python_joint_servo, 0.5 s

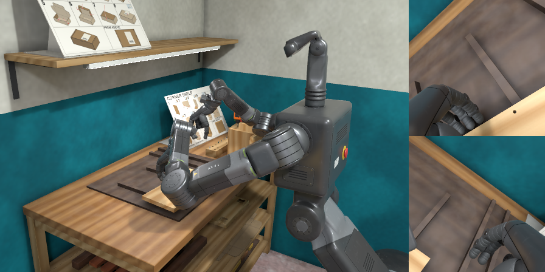R joints 68 20 -44 102 45 -110 51, 509 -81 178, -18 6 -98, 98 5 -18, 38, tips 15 20 124, 23 73 125, 6 73 125, -10 40 66, -22 39 60. L joints 60 24 -55 96 42 -100 55, 507 99 51, -29 -1 -96, -95 -5 29, 38, tips 15 -20 124, 21 -73 125, 4 -73 125, -12 -74 122, -27 -76 109. Torso joints 256. Base. Camera -278 1110 689, 51 -79 -34, -83 -55 3
right.servo_j([1.181, 0.353, -0.765, 1.788, 0.784, -1.915, 0.896])
right.gripper.move(0.038)
right.move_thumb(0.015, 0.020, 0.124)
right.move_index(0.023, 0.073, 0.125)
right.move_middle(0.006, 0.073, 0.125)
right.move_ring(-0.010, 0.040, 0.066)
right.move_little(-0.022, 0.039, 0.060)
left.servo_j([1.052, 0.421, -0.955, 1.681, 0.735, -1.742, 0.962])
left.gripper.move(0.038)
left.move_thumb(0.015, -0.020, 0.124)
left.move_index(0.021, -0.073, 0.125)
left.move_middle(0.004, -0.073, 0.125)
left.move_ring(-0.012, -0.074, 0.122)
left.move_little(-0.027, -0.076, 0.109)
torso.move(0.256)
base.move(0.000, 0.000, 0.000)

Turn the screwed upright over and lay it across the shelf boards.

right.servo_j([1.078, 0.279, -0.669, 1.746, 0.665, -1.942, 0.792])
right.move_thumb(0.015, 0.021, 0.123)
right.move_ring(-0.010, 0.041, 0.065)
right.move_little(-0.021, 0.039, 0.060)
left.servo_j([0.904, 0.320, -0.782, 1.633, 0.569, -1.798, 0.820])
left.move_thumb(0.015, -0.021, 0.124)
left.move_index(0.022, -0.073, 0.125)
left.move_ring(-0.012, -0.073, 0.122)
torso.move(0.305)
